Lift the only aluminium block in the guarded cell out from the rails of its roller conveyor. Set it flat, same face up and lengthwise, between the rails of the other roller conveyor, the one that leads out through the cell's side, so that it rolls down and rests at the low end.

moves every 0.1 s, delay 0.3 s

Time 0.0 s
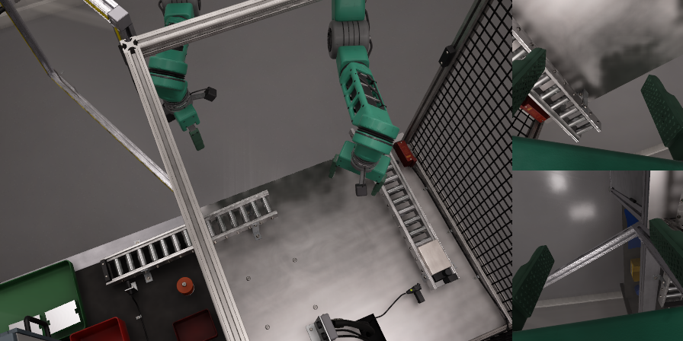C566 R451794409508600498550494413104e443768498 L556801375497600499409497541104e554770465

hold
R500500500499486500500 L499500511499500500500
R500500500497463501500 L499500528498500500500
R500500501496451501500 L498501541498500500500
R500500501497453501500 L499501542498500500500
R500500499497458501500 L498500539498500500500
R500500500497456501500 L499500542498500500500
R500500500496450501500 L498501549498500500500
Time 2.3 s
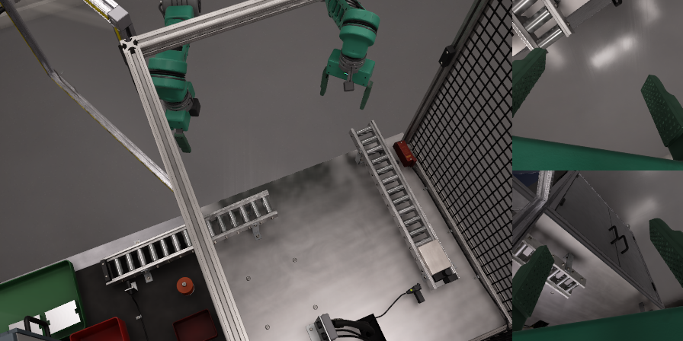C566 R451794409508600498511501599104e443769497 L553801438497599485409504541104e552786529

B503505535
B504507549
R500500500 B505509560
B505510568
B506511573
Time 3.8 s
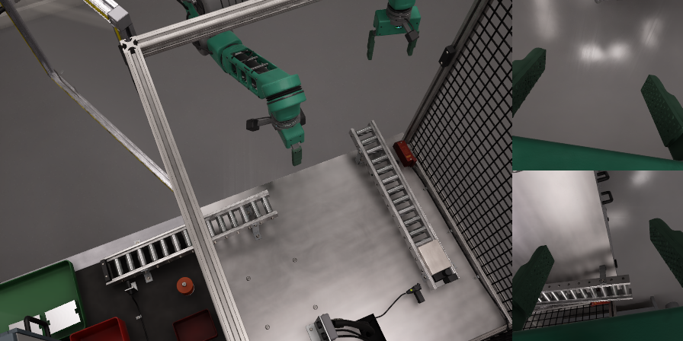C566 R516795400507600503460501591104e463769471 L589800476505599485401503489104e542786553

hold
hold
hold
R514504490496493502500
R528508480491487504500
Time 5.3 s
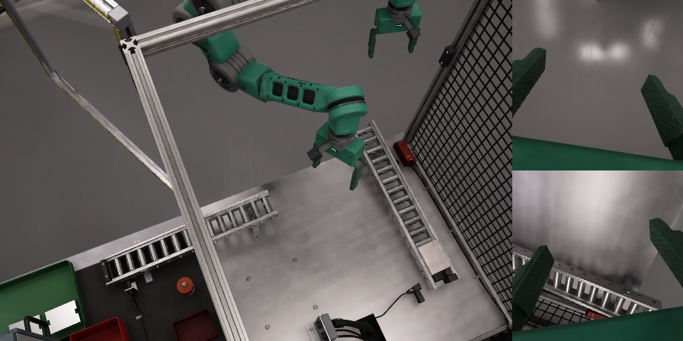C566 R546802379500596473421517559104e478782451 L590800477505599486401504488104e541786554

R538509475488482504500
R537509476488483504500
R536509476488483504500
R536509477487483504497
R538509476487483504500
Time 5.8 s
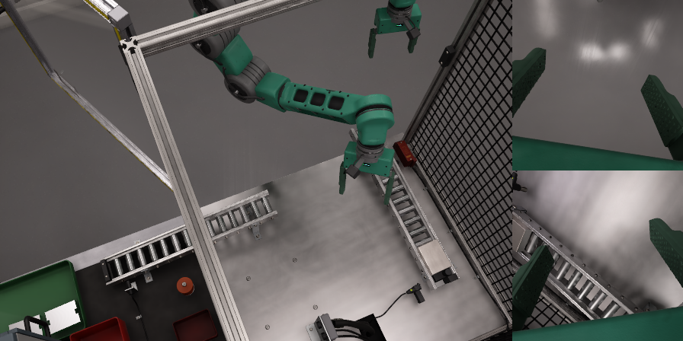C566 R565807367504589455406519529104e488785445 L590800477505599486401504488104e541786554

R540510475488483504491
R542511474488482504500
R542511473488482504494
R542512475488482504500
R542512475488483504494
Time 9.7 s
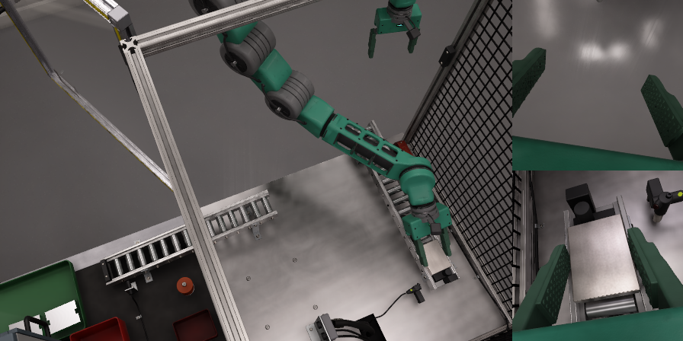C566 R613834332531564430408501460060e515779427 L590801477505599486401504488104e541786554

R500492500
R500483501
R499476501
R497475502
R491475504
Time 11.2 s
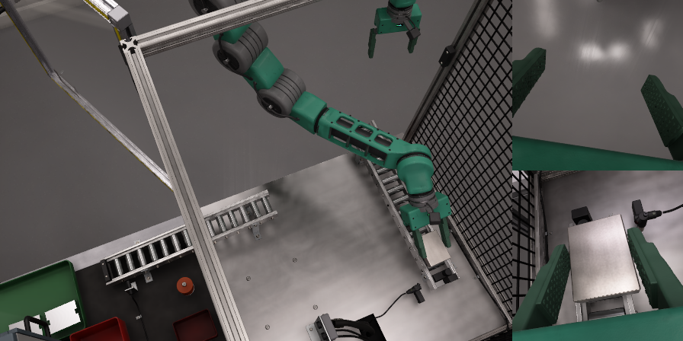C566 R609820334530564430408500461059e510781430 L590801477505599486401504488104e541786554

R448495510499520499500
R448496510499520499500
R448496511499521499500
R448496511499521500500
R449495512500520500500
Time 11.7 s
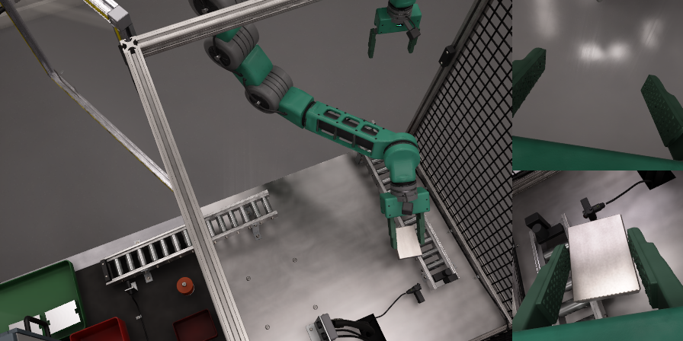C566 R589819338512564424401502486059e501785437 L590801477505599486401503488104e541786554

R448496512500520499500
R447496512499521499500
R447496512499521500500
R448496513500521500500
R448496513500521499500
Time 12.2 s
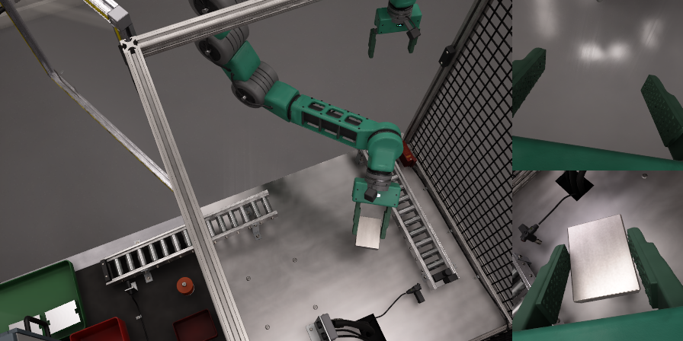C566 R563817344487563424402504520059e492788443 L590801477505599486401503488104e541786554

R448496514499521499500
R449496514499520499500
R448496515500521499500
R449496514500521500500
R449496515500521500500
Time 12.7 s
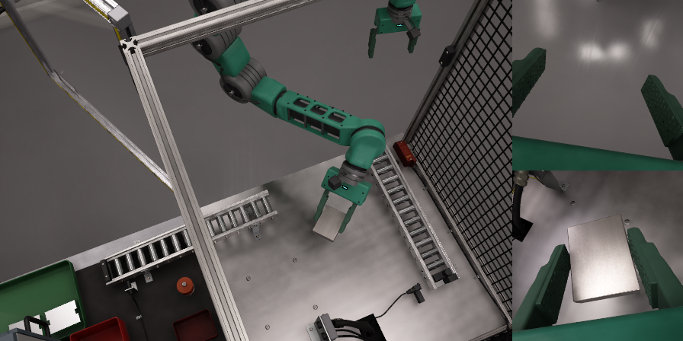C566 R537815351462563432415506553059e484789447 L590801477505599486401503488104e541786554

R450497515500520499500
R451498515499520499500
R453499514499521500500
R458503513500519500500
R462508512500515500500
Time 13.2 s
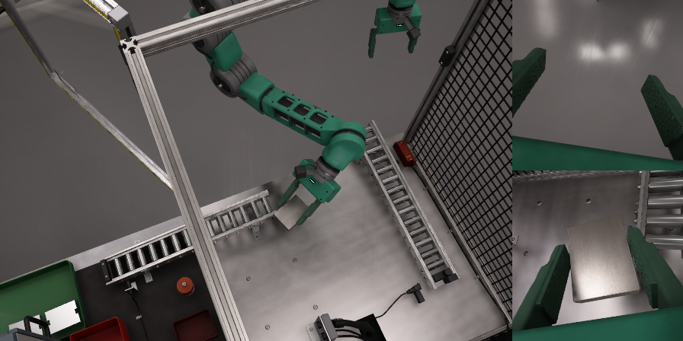C566 R512813358443564448438508578059e478789452 L590801477505599486401503488104e541786554

R466514511500510500500
R473519508500505500500
R482517505
R491510502
hold
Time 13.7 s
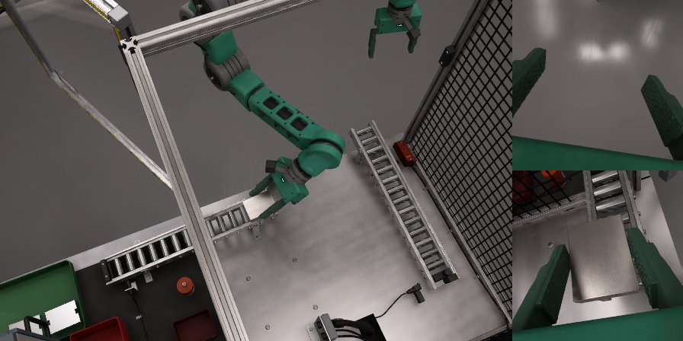C566 R491816364431564466463509592059e473788456 L590801477505599486401503488104e541786554

hold
hold
R501504500
R502508500501500499500
R502509500
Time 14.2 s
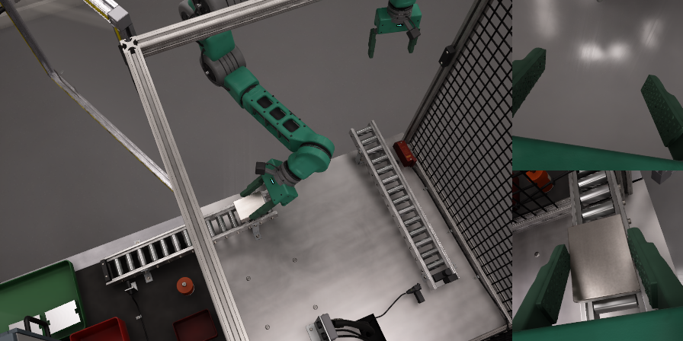C566 R486821365431564467464509593059e471788460 L590801477505599486401504488104e541786554

R501507500
R500504501
R499502502
R500502502502499501500
R500503501505499502500
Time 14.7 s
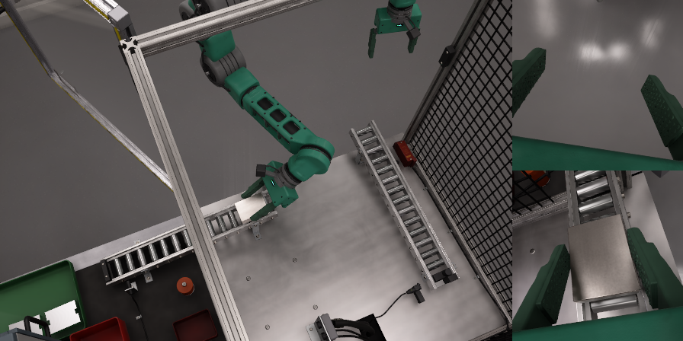C566 R487824366431565467464509593059e471788459 L590800477505599486401504488104e541786554

R500504500506499502500
R500504501505499502500
R500502501503499502500
R500501501502500501500
hold
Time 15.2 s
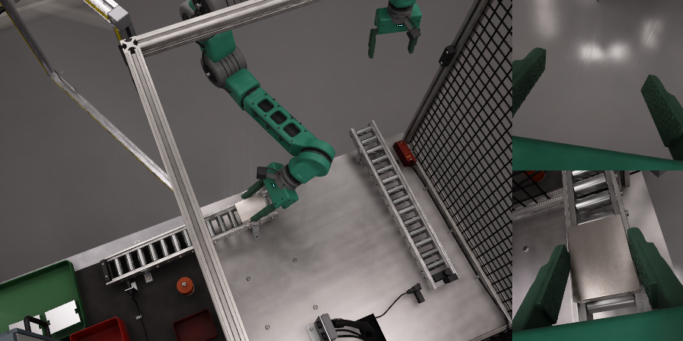C566 R487826366431565470463504593059e472789458 L590800477505599486401504488104e541786554

hold
hold
R499501501500500500514
R499501501500500500509
hold
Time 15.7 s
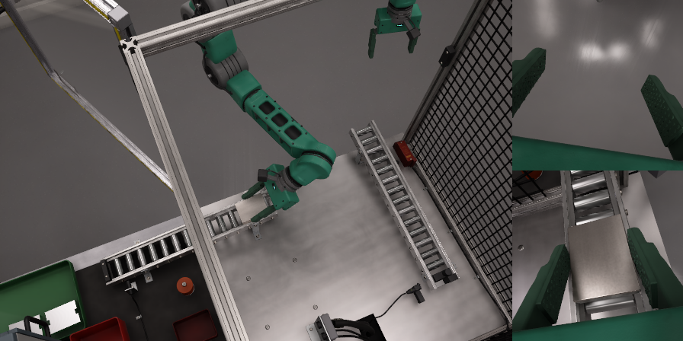C566 R487826366430565472463501593059e472789458 L590800477505599486401504488104e541786554

hold
hold
hold
hold
hold
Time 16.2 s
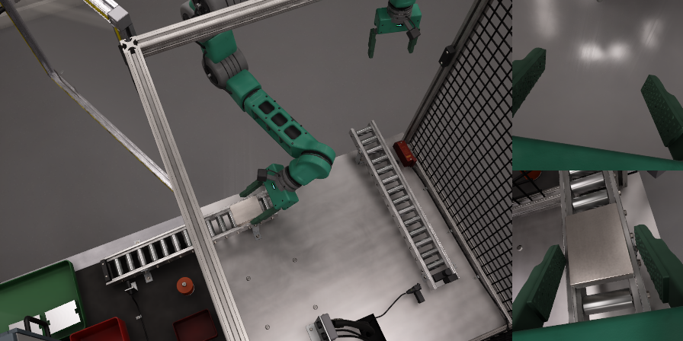C566 R487827366430565472463500593073e472789458 L590801477505599486401504488104e541786554

R501496500
R504485501
R508473503500500500512
R515466505
R519466507500500500525
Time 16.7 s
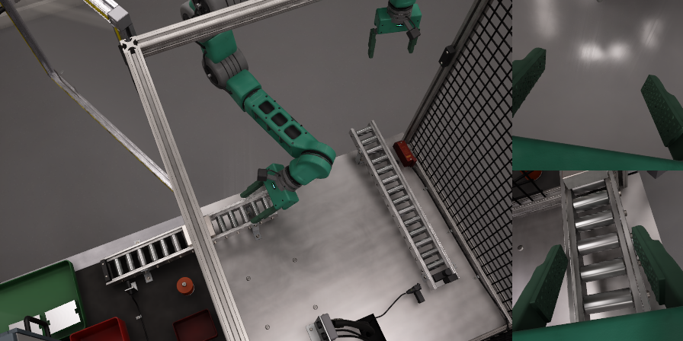C566 R487826366430565472463500593068e472789458 L590801477505599486401504488104e541786554

R519471507
R516477506
R515480506
R512485505
R506492503
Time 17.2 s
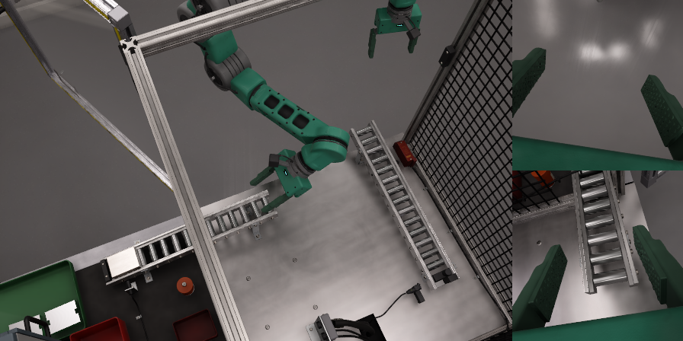C566 R495810369430565471463501593074e474786455 L590801477505599486401504488104e541786554

hold
hold
hold
hold
hold
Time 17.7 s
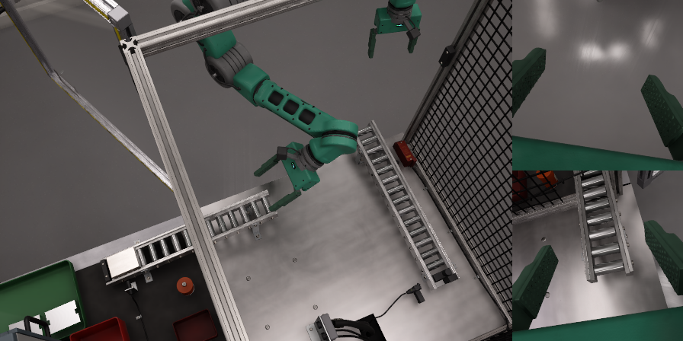C566 R499805371430565472463501593093e476780453 L590801477505599486401504488104e541786554

hold
hold
hold
hold
hold
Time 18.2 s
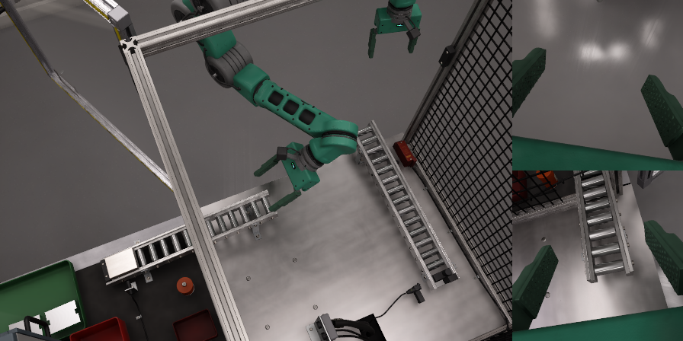C566 R499805371430565472463501593093e476780453 L590801477505599486401504488104e541786554

hold
hold
hold
hold
hold
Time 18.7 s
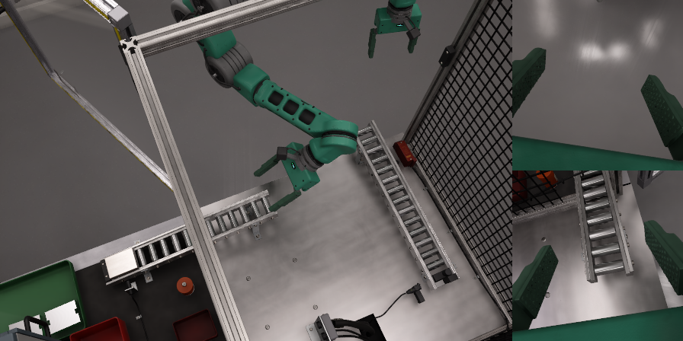C566 R499805371430565472463501593093e476780453 L590801477505599486401504488104e541786554

hold
hold
hold
hold
hold
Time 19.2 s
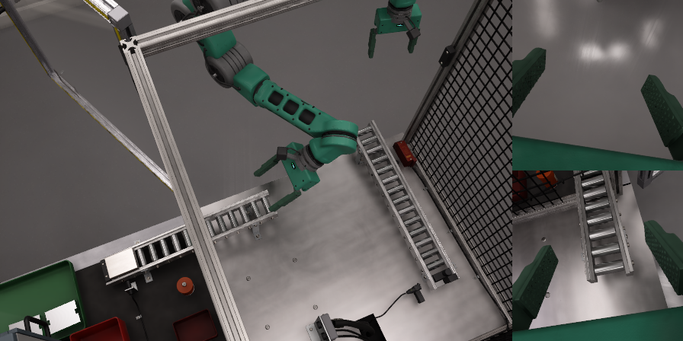C566 R499805371430565472463501593093e476780453 L590801477505599486401504488104e541786554

hold
hold
hold
hold
hold
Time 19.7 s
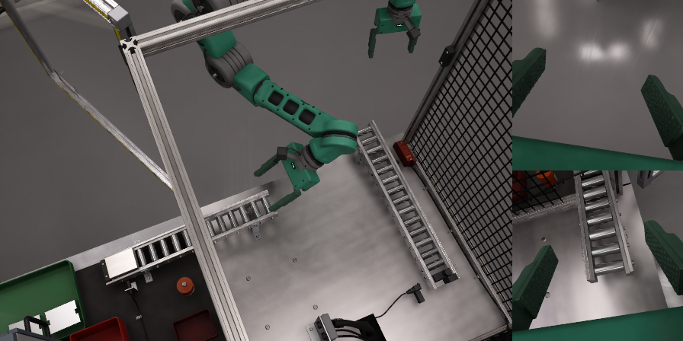C566 R499805371430565472463501593093e476780453 L590801477505599486401504488104e541786554

done
